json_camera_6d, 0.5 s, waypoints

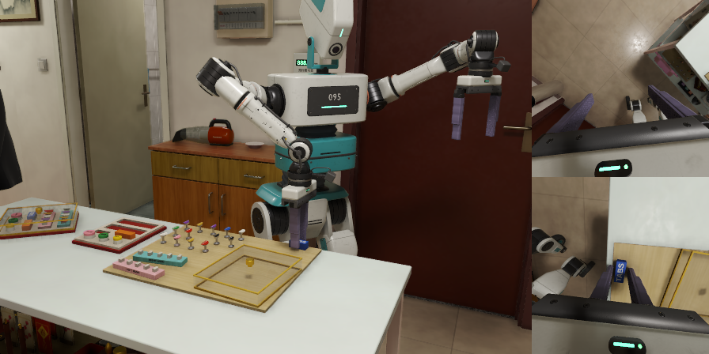R 91 179 1349, 0 97 25, -48 22 -85, 34. L 604 -126 1401, 0 97 25, -90 11 -43, 128. Base. Camera 538, 0 -97 -25
{"right": {"position": [0.091, 0.179, 1.349], "rotation": [0.875, 0.124, -0.467, -0.483, 0.215, -0.849], "gripper": 0.034}, "left": {"position": [0.604, -0.126, 1.401], "rotation": [0.443, 0.224, -0.868, -0.896, 0.108, -0.430], "gripper": 0.128}, "base": [0.000, 0.000, 0.000]}

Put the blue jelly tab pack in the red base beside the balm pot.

{"right": {"position": [0.091, 0.179, 1.349], "rotation": [0.878, 0.120, -0.463, -0.478, 0.215, -0.852], "gripper": 0.019}, "left": {"position": [0.604, -0.126, 1.401], "rotation": [0.444, 0.225, -0.868, -0.896, 0.108, -0.430], "gripper": 0.128}, "base": [0.000, 0.000, 0.000]}
